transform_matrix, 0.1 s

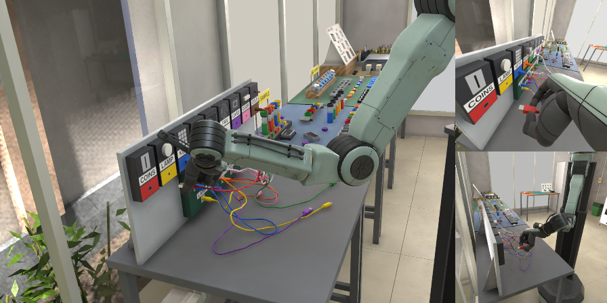R 647 -206 1071, 36 -34 -87, -67 -74 2, 3, tips 22 40 128, 24 70 131, 8 54 76, -13 52 67. Base. Camera 825 767 1550, -26 -89 -36, -95 31 -8
matrix: 0.653 -0.669 0.356 0.647 -0.574 -0.743 -0.344 -0.206 0.494 0.020 -0.869 1.071; gripper: 0.003; thumb: 0.022 0.040 0.128; index: 0.024 0.070 0.131; middle: 0.008 0.054 0.076; ring: -0.013 0.052 0.067
base: 0.000 0.000 0.000

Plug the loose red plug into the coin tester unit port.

matrix: 0.631 -0.710 0.311 0.676 -0.624 -0.704 -0.339 -0.216 0.460 0.020 -0.888 1.066; gripper: 0.000; thumb: 0.024 0.056 0.120; index: 0.028 0.052 0.120; ring: -0.013 0.051 0.068
